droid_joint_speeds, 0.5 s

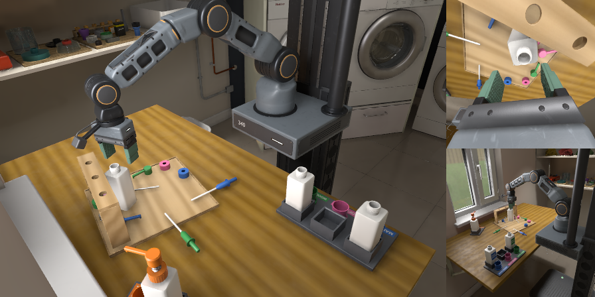R joints 5 48 69 0 63 -32, 629 -51 174, -1 0 -100, 46 -89 0, 69. Torso joints 535. Base. Camera 849 693 647, -51 -66 -55, -77 64 -5

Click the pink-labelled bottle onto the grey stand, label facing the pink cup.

[0.02, 0.06, -0.08, 0.01, 0.03, -0.01, 0.27, 0.000, 0.000, 0.000, 0.000]
